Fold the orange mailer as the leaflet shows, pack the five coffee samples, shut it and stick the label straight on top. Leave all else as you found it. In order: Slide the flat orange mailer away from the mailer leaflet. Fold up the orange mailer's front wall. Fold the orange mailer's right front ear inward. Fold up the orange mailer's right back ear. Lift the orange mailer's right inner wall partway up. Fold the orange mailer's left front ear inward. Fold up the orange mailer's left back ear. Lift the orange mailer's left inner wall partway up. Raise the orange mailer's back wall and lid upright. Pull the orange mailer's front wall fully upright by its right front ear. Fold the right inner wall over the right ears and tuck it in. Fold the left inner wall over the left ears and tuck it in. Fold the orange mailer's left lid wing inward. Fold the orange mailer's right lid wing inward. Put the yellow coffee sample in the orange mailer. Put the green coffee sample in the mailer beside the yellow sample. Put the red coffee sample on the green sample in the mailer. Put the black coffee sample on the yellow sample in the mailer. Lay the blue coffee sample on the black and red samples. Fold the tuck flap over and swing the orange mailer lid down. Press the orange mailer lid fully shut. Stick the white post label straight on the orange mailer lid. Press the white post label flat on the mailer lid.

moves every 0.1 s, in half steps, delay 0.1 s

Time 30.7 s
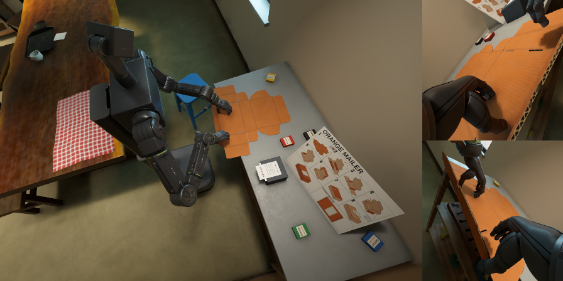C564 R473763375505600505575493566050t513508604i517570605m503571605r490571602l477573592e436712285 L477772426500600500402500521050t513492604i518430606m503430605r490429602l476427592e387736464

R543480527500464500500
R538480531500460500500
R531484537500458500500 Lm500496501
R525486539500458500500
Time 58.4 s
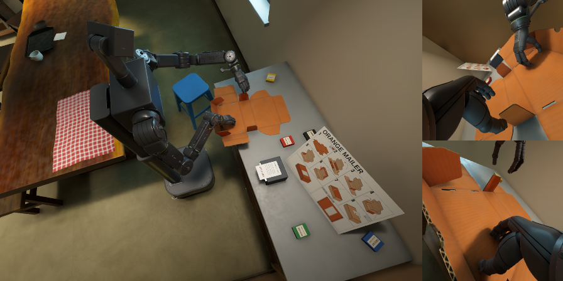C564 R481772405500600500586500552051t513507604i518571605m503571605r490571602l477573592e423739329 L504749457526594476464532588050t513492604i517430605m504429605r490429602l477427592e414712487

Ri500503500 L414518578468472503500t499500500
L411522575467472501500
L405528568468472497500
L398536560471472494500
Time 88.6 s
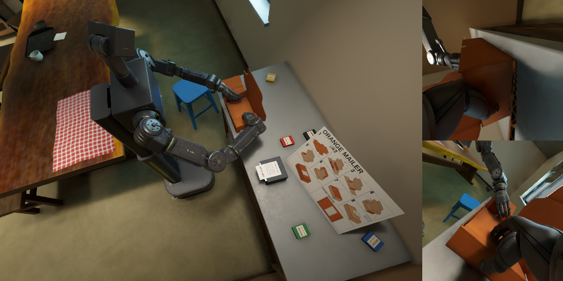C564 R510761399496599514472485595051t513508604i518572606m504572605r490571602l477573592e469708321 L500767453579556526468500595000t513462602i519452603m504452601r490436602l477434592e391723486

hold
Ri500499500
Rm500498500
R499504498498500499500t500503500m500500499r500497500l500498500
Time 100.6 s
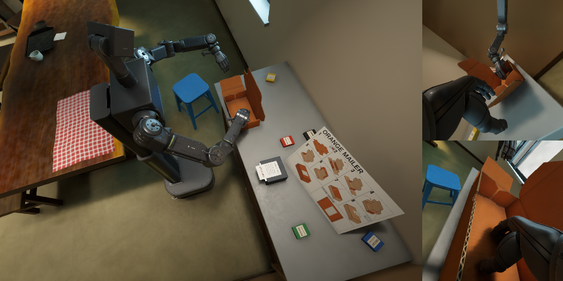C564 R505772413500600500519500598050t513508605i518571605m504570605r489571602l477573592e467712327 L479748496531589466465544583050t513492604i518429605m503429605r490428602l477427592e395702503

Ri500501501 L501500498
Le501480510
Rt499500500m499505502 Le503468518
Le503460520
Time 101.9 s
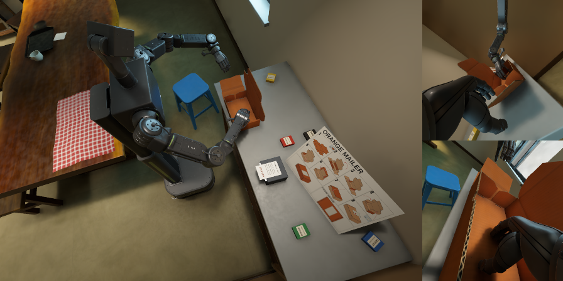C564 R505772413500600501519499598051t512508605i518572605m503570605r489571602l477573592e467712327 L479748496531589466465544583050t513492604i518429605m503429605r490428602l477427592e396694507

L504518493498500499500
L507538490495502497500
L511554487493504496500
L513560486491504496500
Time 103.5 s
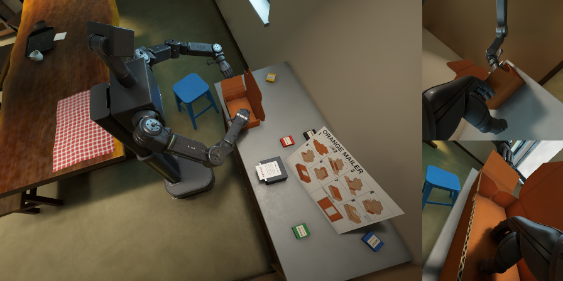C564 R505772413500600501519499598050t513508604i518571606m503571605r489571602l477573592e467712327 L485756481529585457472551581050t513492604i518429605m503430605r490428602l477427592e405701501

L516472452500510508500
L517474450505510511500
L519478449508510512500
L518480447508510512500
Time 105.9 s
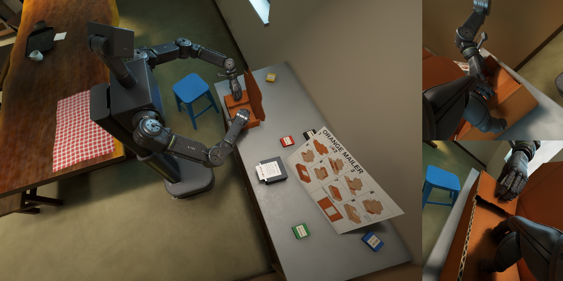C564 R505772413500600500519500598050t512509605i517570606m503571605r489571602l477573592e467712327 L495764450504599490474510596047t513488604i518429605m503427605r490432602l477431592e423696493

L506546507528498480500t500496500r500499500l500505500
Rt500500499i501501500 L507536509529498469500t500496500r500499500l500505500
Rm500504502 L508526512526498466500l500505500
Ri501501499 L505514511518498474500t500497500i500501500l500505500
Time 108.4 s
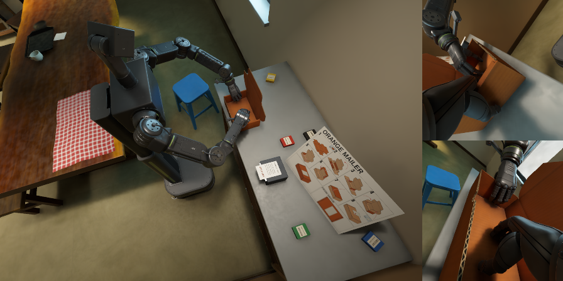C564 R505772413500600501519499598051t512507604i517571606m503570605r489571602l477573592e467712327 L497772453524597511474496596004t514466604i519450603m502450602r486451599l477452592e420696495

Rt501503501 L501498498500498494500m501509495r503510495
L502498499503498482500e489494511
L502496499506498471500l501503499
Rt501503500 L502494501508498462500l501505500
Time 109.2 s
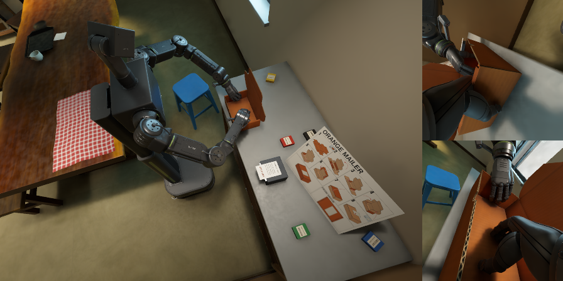C564 R505772413500600500519500598050t512508605i517571606m503571605r489571602l477573592e467712327 L498771454550584519472496596003t517467604i519451602m502450601r484451599l476451593e414696499

Rt501511499 L504502505506500463500
Rt501508499i500496500m501500500 L504510507506500469500
Rt501505500i500497501 L502514508504498476500
Rt501503500i501498500m500502500
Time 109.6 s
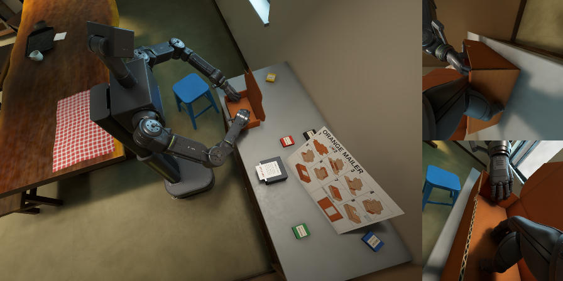C564 R505772413500600500519500598046t512511604i517570605m504568604r489571602l477573592e467712327 L499770454561576522471495596004t522468604i519452602m502452601r485452599l477453592e409701499

Rt501501500
Ri501499500 L503516510
Rt501500501m500501501
Ri500500501
R498518499t501500501 Lt497481492i499505498m501504498r502505498l500500499
Lt500498500i500501500m500501500r500501500l501500500
Rt501499500 L501516510t500501500i500499500m500499500r500499500l500499500
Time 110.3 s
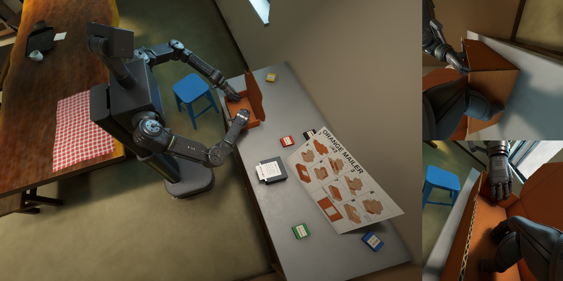C564 R505772413500600500519500598046t512510604i517569605m503569605r489571602l477573592e467712327 L499770454561576523470495595004t522469604i519452602m503452601r485452599l476452592e409702499

Lt500501500i500498500m499498500r500498500l500498500
Lt499501499i500498500m500498500r499498500l500497500
Lt499501499i500497500m500497500r499497500
Lt495512499i500489502m500490502r500493501l501489500
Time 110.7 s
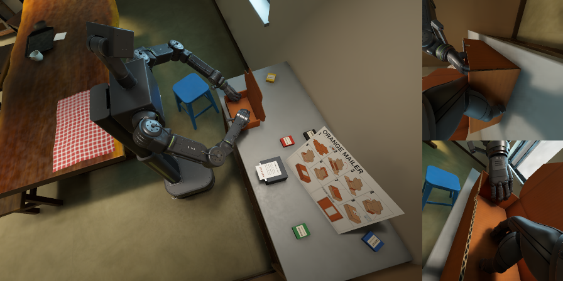C564 R505772413500600501519499598047t512510604i517569605m503569605r489571602l477573592e467712327 L499769454563574522470497595009t522472604i519449602m502449601r484450599l476450592e408703498

Lt492513500i499488503m500489503r503492502l501490500
Lt493509500m501492503r503493502
Lt495503501i499497501m501498502r504495502
L498520509500504494500i499501500l501496499
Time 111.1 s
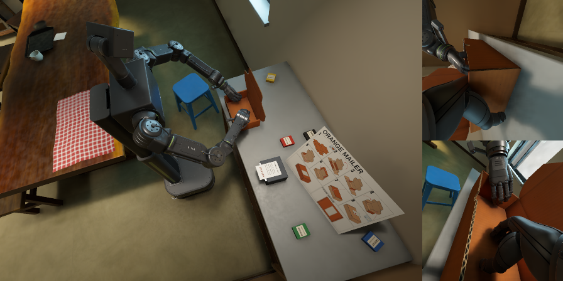C564 R505772413500600501519499598047t512510604i517569605m503569605r489571602l477573592e467712327 L499769454564574523470497595032t515483604i518438605m503439604r487441601l476440592e407703498

hold
Lt499499500
Lr501500500
L496510509500502500500
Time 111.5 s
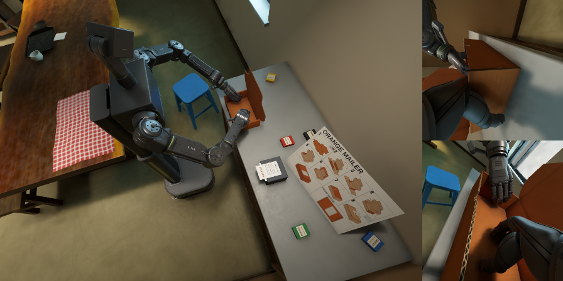C564 R505772413500600501519499598047t512510604i517569605m503569605r489571602l477573592e467712327 L499769454564574522470497596030t513482605i517439605m503440605r489439602l477437591e408702498

L496494507493504512500
L495476505488504524500
L495458505486504533500e553402518
L492450502486502537500e539414514
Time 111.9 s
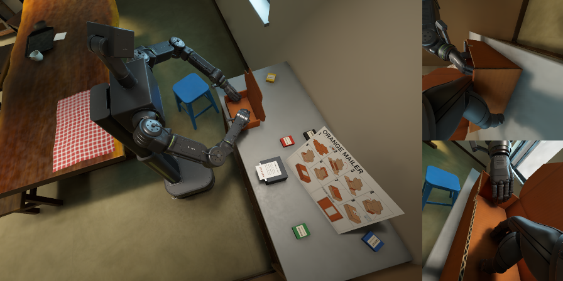C564 R505772413500600501519499598047t512508604i517568605m503568605r489571602l477573592e467712327 L499767454557580518472498596030t513482605i517439605m503440605r490439602l477437591e414692501

L490446501487502541500
L490446501487502543500
L490446503487502543500
L490452507485502542500
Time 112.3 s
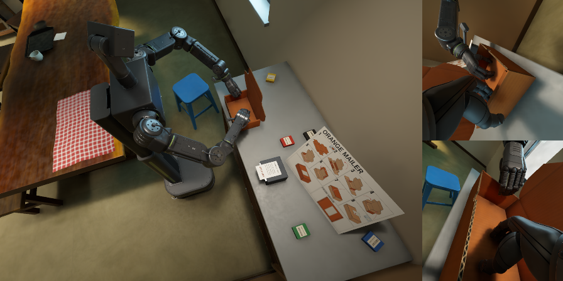C564 R505772413500600501519499598047t512508604i517568605m503569605r489571602l477573592e467712327 L497758455536592511473499596030t512482605i517439605m503440605r490439602l477437591e418684502

L491464513480502541500
L494482514481504535500
L496502509484504523500
L497516505491502513500
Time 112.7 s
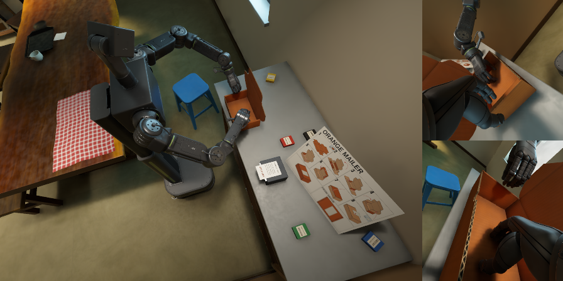C564 R505772413500600501519499598047t512508604i517568605m503569605r489571602l477573592e467712327 L495753457515599500474503596030t512482605i517439605m503440605r490439602l477437591e420684501

L499524502
L500522500
L499516498
Lm500499502
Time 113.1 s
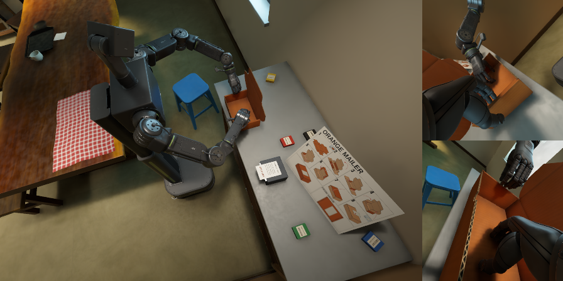C564 R505772413500600501519499598047t512509604i517568605m503569605r489571602l477573592e467712327 L494755457512599497474506596029t512482605i517439605m503441603r490439602l477437591e420686499

Lm500498503
Lm500497503
Li500501501m500496504
L499500504t500505500i500495501m500489504r500494500l500495500
L501476504t500510500i500490500m501482503r500490500l500491500e500478506
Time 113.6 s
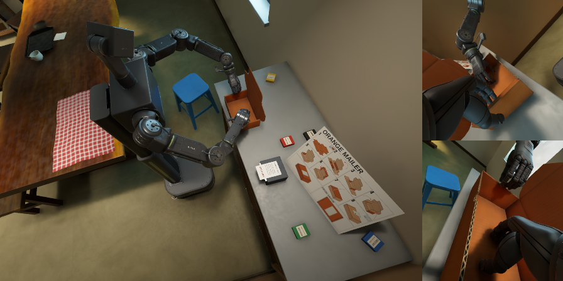C564 R505772413500600501519499598047t512509604i517568605m503569605r489571602l477573592e467712327 L494755457512599497474506596030t512483605i517438606m503441604r490438602l477436591e420686500

L505452509496496501500i500489499m501481502e494468514
L507436517487488497500i500494500m500492500l500496500
L505442526478482494500i500499500m500502499l500498500
L505456534473476493500
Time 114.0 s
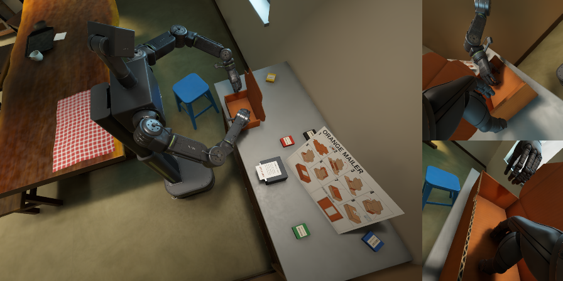C564 R505772413500600501519499598047t512508604i517568605m503569605r489571602l477573592e467712327 L495746459514599492469512594052t512492605i517429606m504425606r490429602l477428591e417682503

L506472538469474494500m500504499
L508478537469472492500
L508484537469472492500
L510486537470472490500
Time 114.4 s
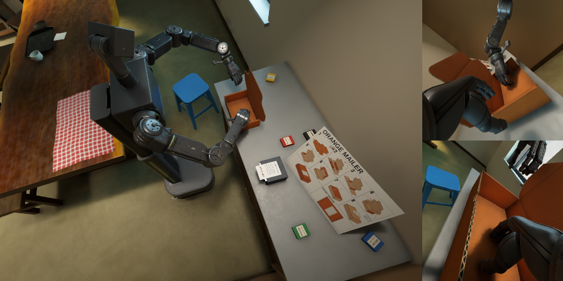C564 R505772413500600501519499598047t512508604i517568605m503569605r489571602l477573592e467712327 L497741465521595477455530584050t512492605i517429605m504429605r490429602l477427591e410685506

L513490538470472490500
L519492538470472488500
L528498540471472485500e480546489
L536506540474472482500e488558479
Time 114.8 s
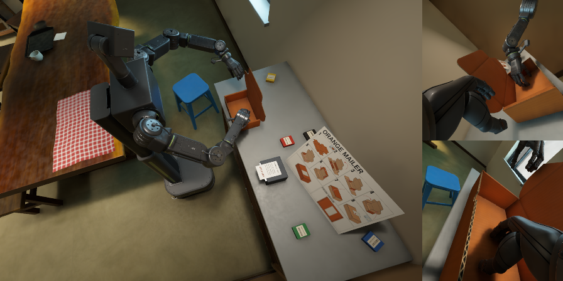C564 R505772413500600501519499598047t512508604i517568605m503569605r489571602l477573592e467712327 L500739472532588464445548569050t512492605i517429605m504429605r490429602l477427591e405690506

L542514540476470482500e498568469
L549520540478470479500e507574459
L551522534480470479500e513574451
L547522520481472478500e516570446
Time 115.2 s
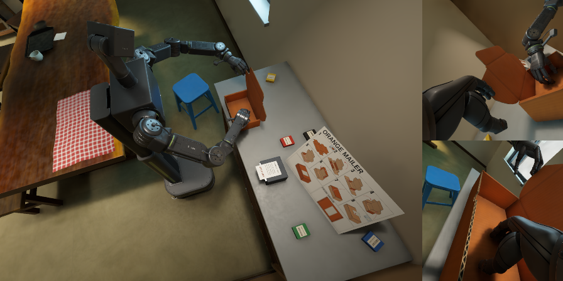C564 R505772413500600501519499598047t512508604i517568605m503569605r489571602l477573592e467712327 L509742479548578459442563551050t512492605i517430605m504430605r490429602l477427591e406702500

L535520499485478483500e509558452
L518514474e497546466
L494506458e476536482
L467498457499498498500
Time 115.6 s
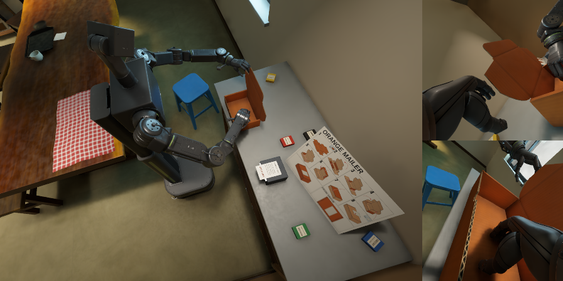C564 R505772413500600501519499598047t512508604i517568605m503569605r489571602l477573592e467712327 L513744476557571459442570541050t512492605i517430605m504430605r490429602l477427591e406711493

L446496463
L439494459
L444492447500500500500i501498500
L455490436i502497500
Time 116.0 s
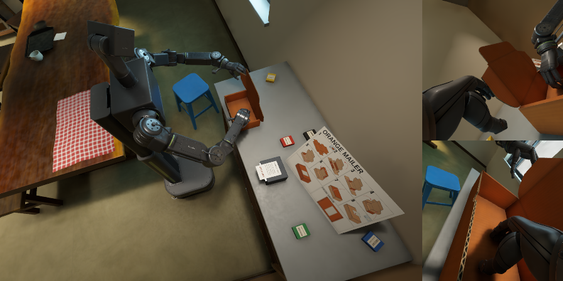C564 R505772413500600501519499598047t512508604i517567605m503568605r489571602l477573592e467712327 L503743470558571460442571540049t512492605i516432606m504430605r490429602l477427591e394713496

L471490427500494500500
L489492422500486500500i502497500
L506490424500476500500
L521488428500468500500i502495500
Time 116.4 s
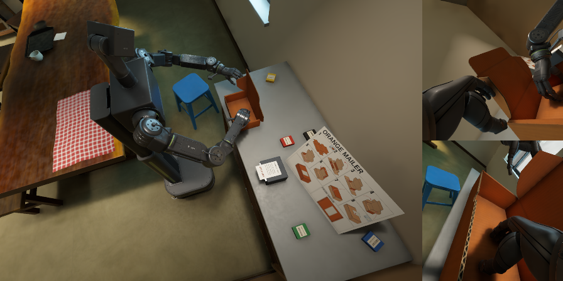C564 R505772413500600501519499598047t512508604i517567605m503569605r489571602l477573592e467712327 L500742458561571465438570535049t512492605i517432605m504430605r490429602l477427591e389713496

L532486437499462498500
L542488449499460498500i501495500e555480503
L545494460500460500500e560490492
L546498471502464501500
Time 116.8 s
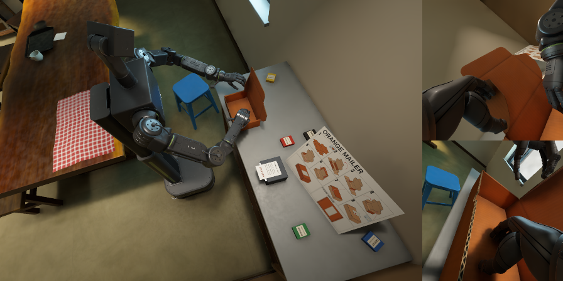C564 R505772413500600501519499598047t512508604i517568605m503569605r489571602l477573592e467712327 L507740449568570479433571519050t512492605i518429605m504430605r490429602l477427591e397710497

L546502479502468501500
L546502485502472501500i500497499
L539504491500478500500
hold
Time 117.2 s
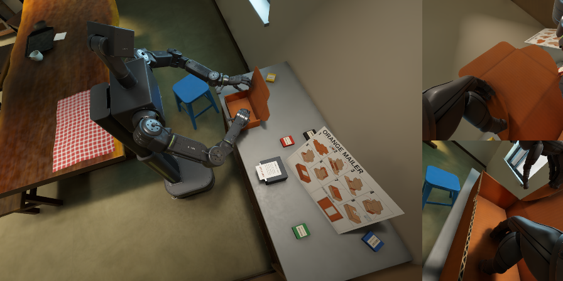C564 R505772413500600501519499598047t512508604i517568605m503569605r489571602l477573592e467712327 L514740447570571492430571508051t512492605i518428605m504430605r490429602l477427591e405712492

L512502499
L504500499i499499500
Li499500501r500499500
Li499501501m499499500
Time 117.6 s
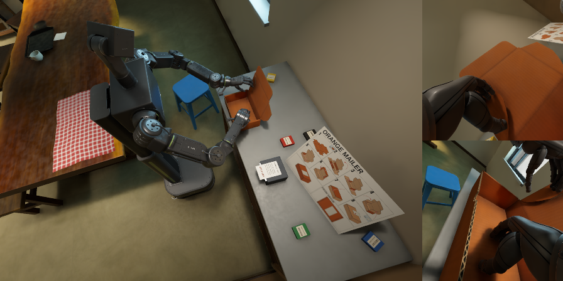C564 R505772413500600501519499598047t512508604i517568605m503569605r489571602l477573592e467712327 L515740447571571494430571506051t512492605i518427605m504430605r490430602l477427591e406713491

hold
Li500501500m500499500
Li500501500r500498500
Li500501500
Li500501500
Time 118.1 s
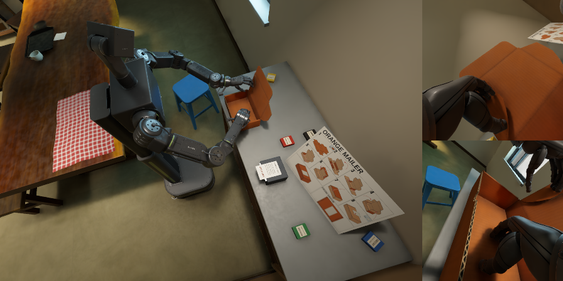C564 R505772413500600501519499598047t512509604i517568605m503569605r489571602l477573592e467712327 L515740447571571494430571506050t512492605i517429605m503430605r490429602l477427591e406713491

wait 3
L490502501
L463502502500504500500
L437502503500508500500m500499501
L421502506501512502500r500501500
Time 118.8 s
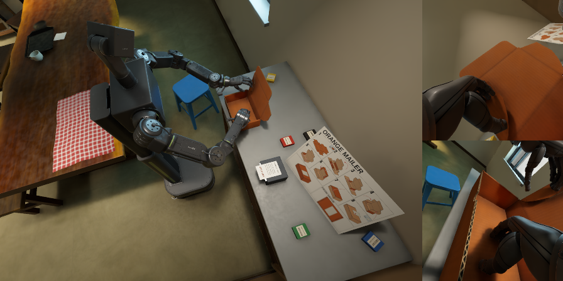C564 R505772413500600501519499598047t512509604i517568605m503569605r489571602l477573592e467712327 L512740447571570493430571507050t512492605i517430605m504429605r490428602l477427591e402712494

L415502509501518502500
L417504515500526500500m500501500
L418506519500534500500m500501499
L421506522498540501500e403502510
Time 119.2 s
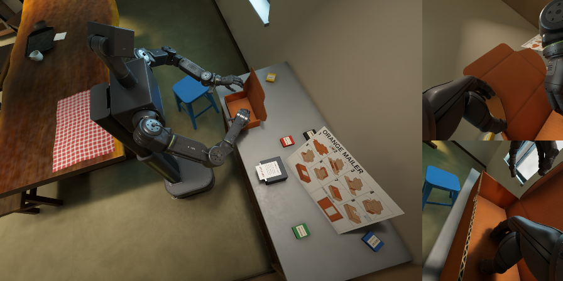C564 R505772413500600501519499598047t512508604i517568605m503569605r489571602l477573592e467712327 L497740449569570485431571515050t512492605i517430605m503429606r490429602l477427591e389708500

L433508521500536500500e409518492
L456508514e438522486
L479508508501510502500e470514490
Le490506494
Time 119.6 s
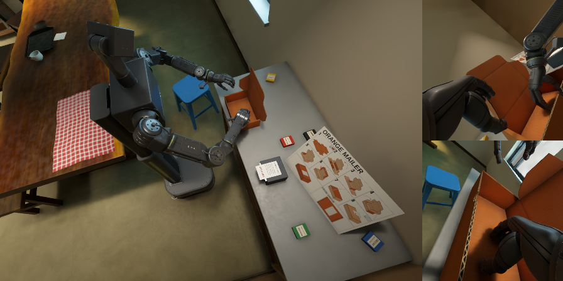C564 R505772413500600501519499598047t512508604i517568605m503569605r489571602l477573592e467712327 L487741452566570473435571527050t512492605i517430605m503429605r490429602l477427591e377711499

hold
hold
hold
hold
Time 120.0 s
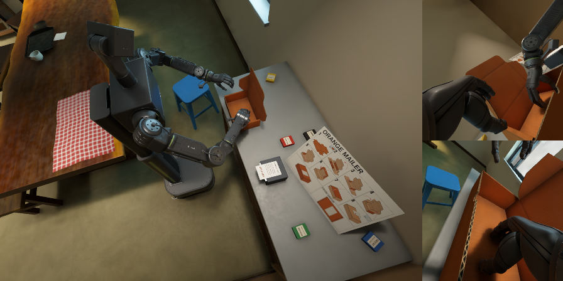C564 R505772413500600501519499598047t512508604i517568605m503569605r489571602l477573592e467712327 L486741452565571472435571528050t512492605i517430605m503429605r490429602l477427591e377711499

R498478494 L503492481507510509500e545442541
R500438494498498501500 L504488470512516521500e583390566
R505398495500496500500t500499500i501502500m500501500 L502488470519520530500e606356568
R504380486502494499500 L497490474520522534500e605354548
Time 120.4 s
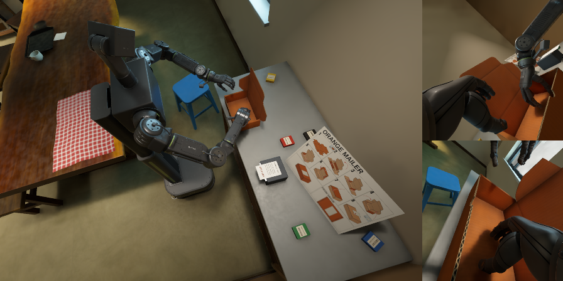C564 R506764413500600500519500598048t513509604i517570606m503570605r489571602l477573592e469709324 L488740447556578471431563536050t512492605i517429605m503429605r490429602l477427591e388697507

R513392463512496497500 L495490474522522535500
R525410435526496495500 L501492473522524535500
R538434413536498494500 L509500473524524535500
R547450400540498495500 L519508472526524532500
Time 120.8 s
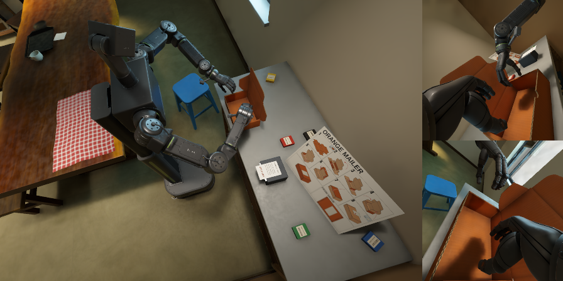C564 R510748405503599512516488598050t513508604i518571606m503571605r489571602l477573592e469704312 L487740442536590475427544553050t512492605i517429605m503429605r490429602l477427591e407675510

R549460395542500494500 L530518475528524532500
R550464397544500494500 L540526479527524530500
R552470404543504492500 L544534479529524529500
R556478418541508491500 L548540478528522527500
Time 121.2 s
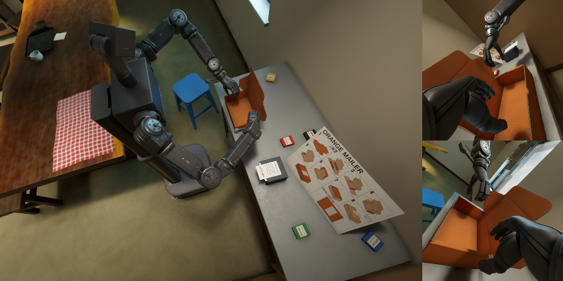C564 R519741388506593537515463592050t513508604i518571606m503571605r489571602l477573592e461704299 L493745438515598486430521568050t512492605i517429605m503429605r490429602l477427591e428658498

R562490439539516489500 L546558479528518525500
R565504459537522490500 L540578480523514523500e579530409
R566516475533526491500e487530520 L525600487516504514500e551572438
R565520486530530489500e492544544 L510610493508496506500e524596466
